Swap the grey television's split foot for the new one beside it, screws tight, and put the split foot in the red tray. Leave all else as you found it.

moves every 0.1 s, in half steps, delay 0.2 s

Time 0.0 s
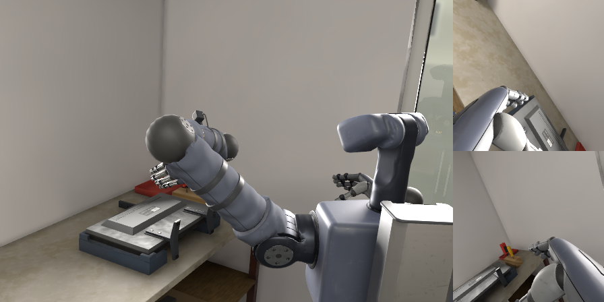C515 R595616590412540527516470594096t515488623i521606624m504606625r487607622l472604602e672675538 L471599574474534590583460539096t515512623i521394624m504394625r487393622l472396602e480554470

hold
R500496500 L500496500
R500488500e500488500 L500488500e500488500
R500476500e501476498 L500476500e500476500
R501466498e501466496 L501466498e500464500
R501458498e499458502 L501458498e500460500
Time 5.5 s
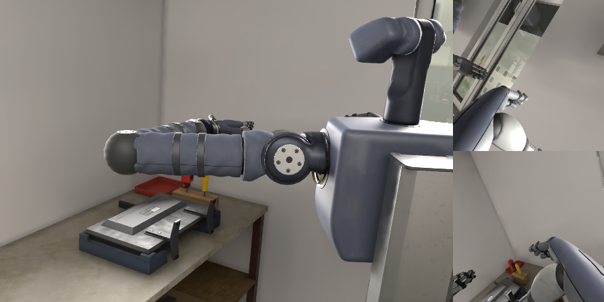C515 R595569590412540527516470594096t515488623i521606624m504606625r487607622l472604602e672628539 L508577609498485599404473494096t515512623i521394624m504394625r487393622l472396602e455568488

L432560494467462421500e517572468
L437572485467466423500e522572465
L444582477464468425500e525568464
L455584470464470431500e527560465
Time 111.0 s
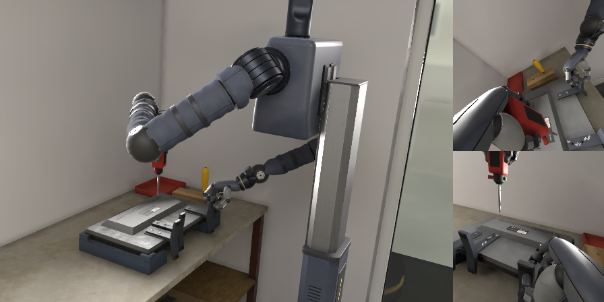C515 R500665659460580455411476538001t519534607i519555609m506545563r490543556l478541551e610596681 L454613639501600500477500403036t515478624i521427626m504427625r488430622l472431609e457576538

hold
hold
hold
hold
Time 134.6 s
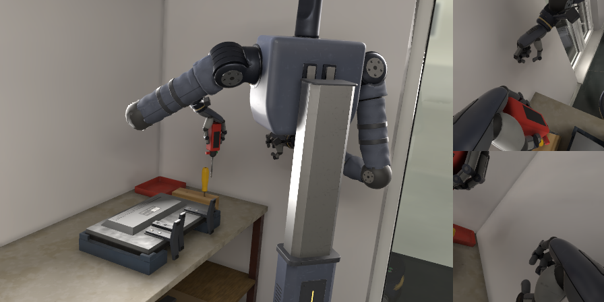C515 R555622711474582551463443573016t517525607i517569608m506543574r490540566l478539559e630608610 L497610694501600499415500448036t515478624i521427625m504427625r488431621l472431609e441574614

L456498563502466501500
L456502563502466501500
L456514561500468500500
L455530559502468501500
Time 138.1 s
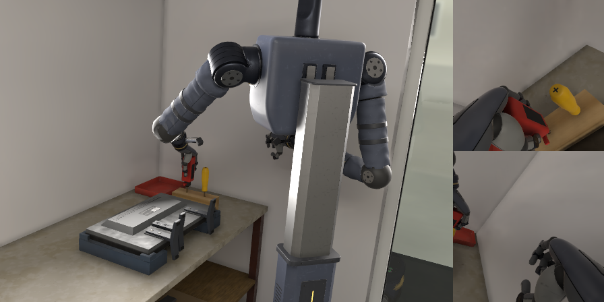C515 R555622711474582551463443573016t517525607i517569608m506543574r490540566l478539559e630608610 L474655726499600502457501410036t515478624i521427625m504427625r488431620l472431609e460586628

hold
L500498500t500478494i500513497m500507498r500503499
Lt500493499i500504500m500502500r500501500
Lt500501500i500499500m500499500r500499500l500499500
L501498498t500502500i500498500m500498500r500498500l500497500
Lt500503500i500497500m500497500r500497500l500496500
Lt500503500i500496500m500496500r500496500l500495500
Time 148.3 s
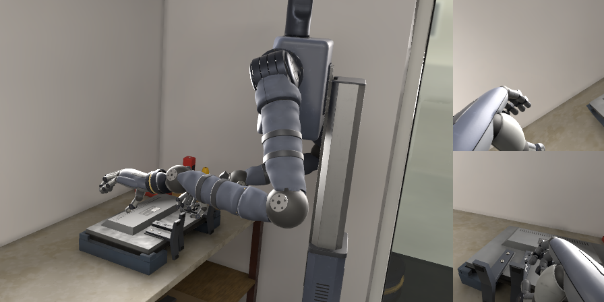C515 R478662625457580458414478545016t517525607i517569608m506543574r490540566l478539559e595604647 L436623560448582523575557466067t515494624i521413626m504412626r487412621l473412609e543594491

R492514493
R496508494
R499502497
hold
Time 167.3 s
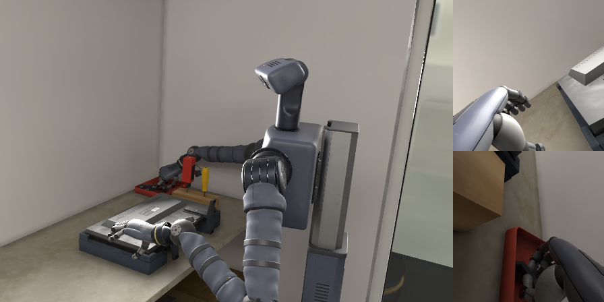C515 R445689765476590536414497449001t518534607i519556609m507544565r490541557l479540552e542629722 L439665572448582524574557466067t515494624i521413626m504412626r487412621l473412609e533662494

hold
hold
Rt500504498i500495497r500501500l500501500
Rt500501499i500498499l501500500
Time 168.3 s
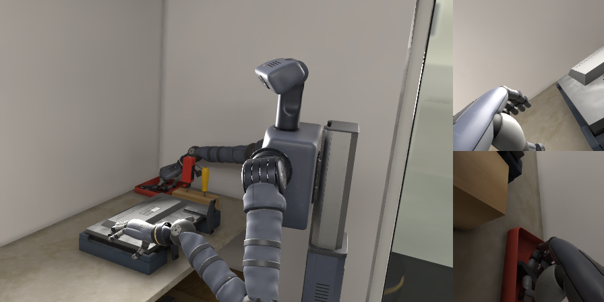C515 R445690764475590535415497448006t518531607i519558609m507545563r490541556l478540551e542629722 L439665572448582524574557466067t515494624i521413626m504412626r487412621l473412609e533662494

Rm499500506r500499507l501499506
Rt500501500m499500506
Rr500500504
Rr500500502l500500502
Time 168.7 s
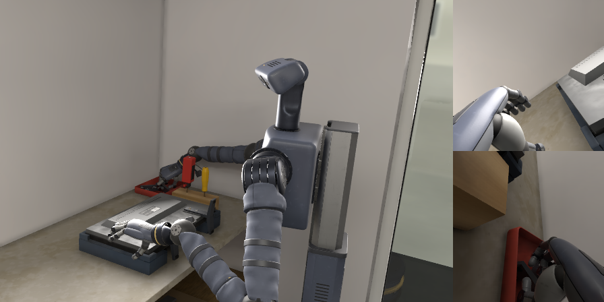C515 R445690764475590535415497448011t518529606i518565608m506544570r490540562l479539556e542629722 L439665572448582524574557466067t515494624i521413626m504412626r487412621l473412609e533662494

Ri500499500m500500501r500500502
Rm500500501
Rl500500501
R500496500
R501478498
R501454498
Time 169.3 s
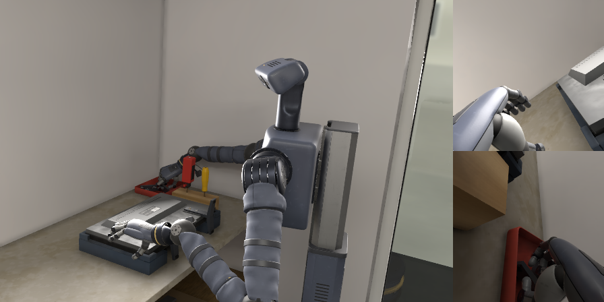C515 R445690764475590535415497448010t518529606i518565608m506544574r490540566l478539559e542629722 L439665572448582524574557466067t515494624i521413626m504412626r487412621l473412609e533662494

R496432501e511466518
R491420503e503462516
R487418506e494466511
R485424508e485472508
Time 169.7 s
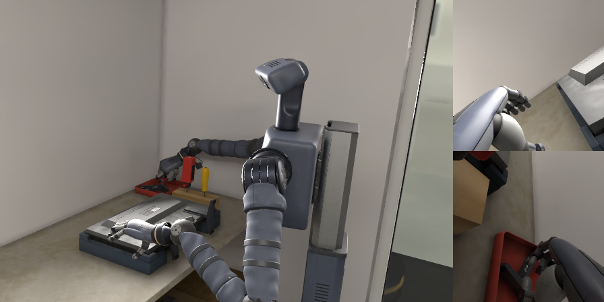C515 R445681764475590535415497448010t518529606i518565608m506544574r490540566l478539560e544625725 L439665572448582524574557466067t515494624i521413626m504412626r487412621l473412609e533663494

R485436508e484476505
R489452507
R495474503
R498492499
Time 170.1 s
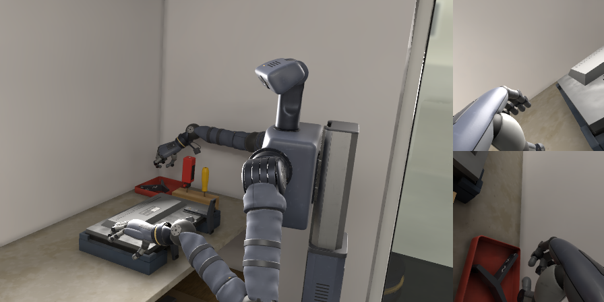C515 R441663766475590535415497448010t518529606i518565608m506544574r490540566l478539560e542619727 L439665572448582524574557466067t515494624i521413626m504412626r487412621l473412609e533663494

hold
hold
R500500500
hold
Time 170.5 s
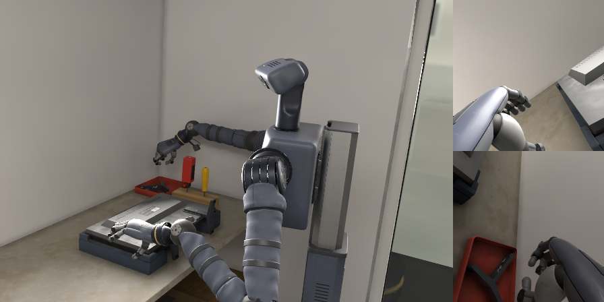C515 R441661766475590535415497448010t518529606i518565608m506544574r490540566l478539560e541617727 L439665572448582524574557466067t515494624i521413626m504412626r487412621l473412609e533663494

hold
hold
hold
hold
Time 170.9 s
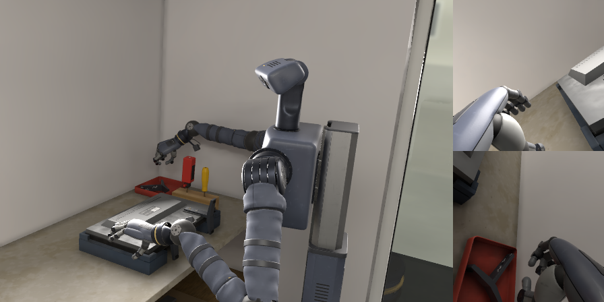C515 R441661766475590535415497448010t518529606i518565608m506544574r490540566l478539560e541617727 L439665572448582524574557466067t515494624i521413626m504412626r487412621l473412609e533663494

hold
hold
hold
hold
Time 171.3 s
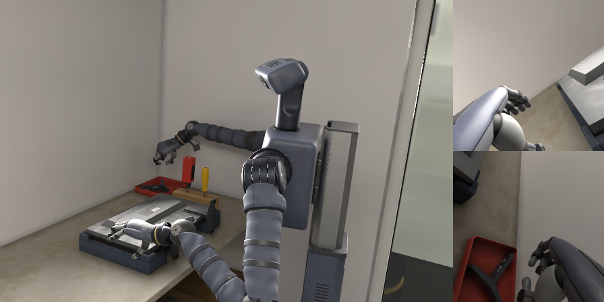C515 R441661766475590535415497448010t518529606i518565608m506544574r490540566l478539560e541617727 L439665572448582524574557466067t515494624i521413626m504412626r487412621l473412609e533663494

done
